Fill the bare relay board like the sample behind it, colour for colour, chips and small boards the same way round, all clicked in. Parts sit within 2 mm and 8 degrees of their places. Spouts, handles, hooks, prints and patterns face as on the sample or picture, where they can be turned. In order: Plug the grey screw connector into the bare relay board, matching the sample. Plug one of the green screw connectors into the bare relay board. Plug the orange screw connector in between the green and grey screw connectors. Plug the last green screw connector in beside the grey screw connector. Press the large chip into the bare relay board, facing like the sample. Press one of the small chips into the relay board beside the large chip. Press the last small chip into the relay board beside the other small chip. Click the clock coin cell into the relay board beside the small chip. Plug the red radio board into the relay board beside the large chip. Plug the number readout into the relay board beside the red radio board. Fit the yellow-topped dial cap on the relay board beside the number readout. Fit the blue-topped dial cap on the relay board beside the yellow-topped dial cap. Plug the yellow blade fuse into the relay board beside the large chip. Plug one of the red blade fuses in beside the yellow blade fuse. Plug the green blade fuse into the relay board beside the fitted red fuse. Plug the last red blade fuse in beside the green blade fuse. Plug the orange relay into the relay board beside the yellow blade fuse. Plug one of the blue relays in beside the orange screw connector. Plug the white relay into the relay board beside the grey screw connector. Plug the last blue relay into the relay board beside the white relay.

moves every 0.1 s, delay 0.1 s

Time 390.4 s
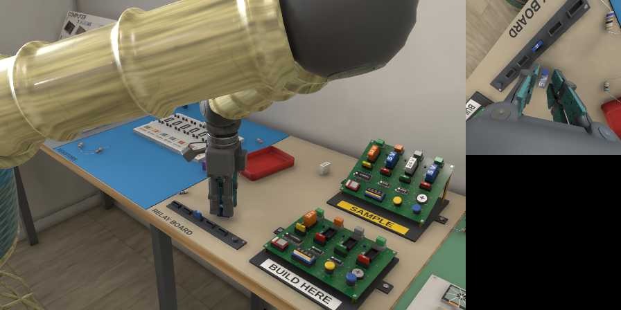C527 R495631441500600500522500598026e522514341

hold
R499501500
hold
R500500501500500500481
hold
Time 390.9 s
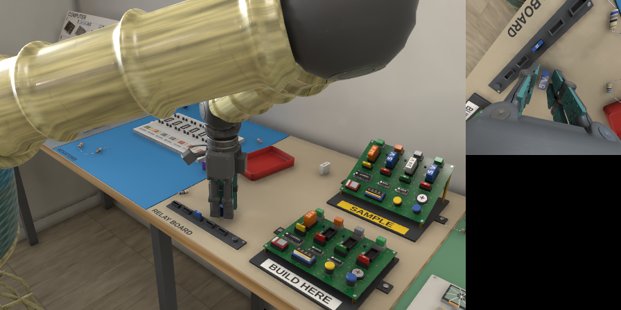C527 R495632441500600500522500598025e522514341

hold
hold
hold
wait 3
R499498500
R499496500
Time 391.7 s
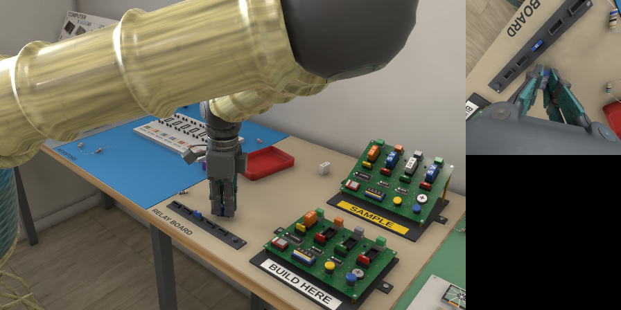C527 R495632441500600500522500598012e522514341

R500492500
R501487500500501500500
R502481499500503500500e496496488
R505477497500507500500
R511477495500513500500
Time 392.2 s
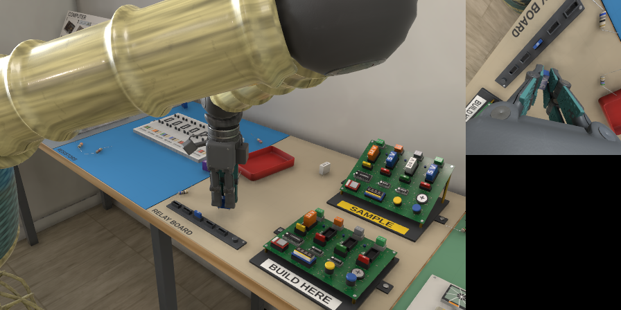C527 R496624441500600500527500596012e520512336

R516479493499518500500
R520483491499524500500e494500479
R524487489500529500500
R527490488500531500500
R528491488500532500500
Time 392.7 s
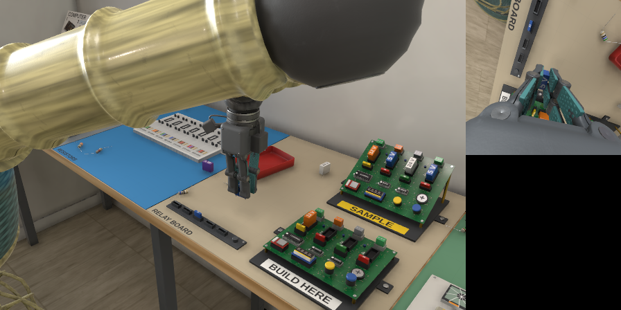C527 R509615434499600500573500569012e516511324

R528492488500533500500e494504482
R527492488499532499500e495505483
R528494487499532499500
R528496488500533500500
R528497488500533500500
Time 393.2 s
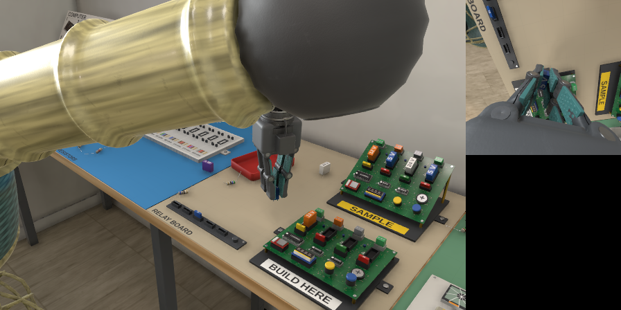C527 R523612428499600501598501519012e513514315

R528500487499532499500e497505489
R528501487499532499500
R528503487500532500500
R527504488500531500500
R525506489500529499500e500506496
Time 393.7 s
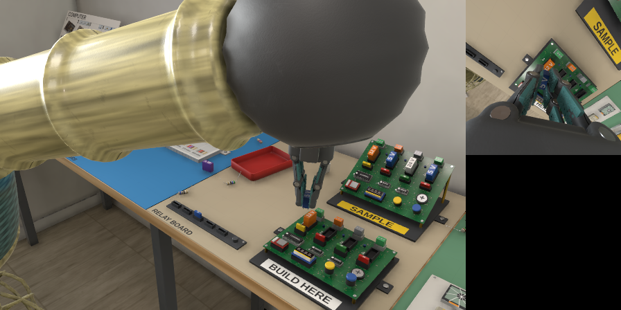C527 R540613420499600500589501454012e512516311

R521509491500525499500
R516511493500519500500
R511513495500513500500
R506513498500508499500
R502511499
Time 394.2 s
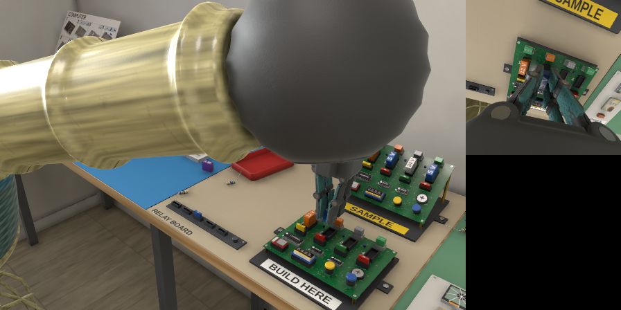C527 R547619417500600500573500431012e512518311

R500509500
R499505500500500500500
R499502501
hold
hold
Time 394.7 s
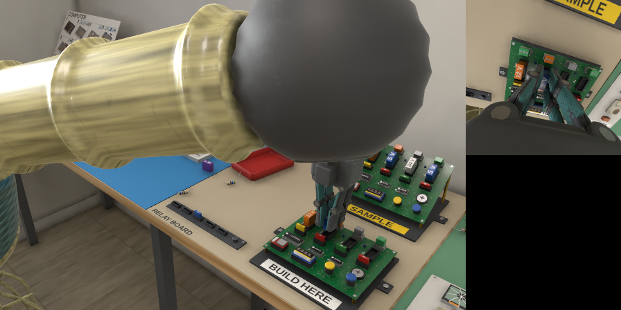C527 R547622417500600500572500431012e513518311

R500499500
hold
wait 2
R499501501
R499503500
R499504500
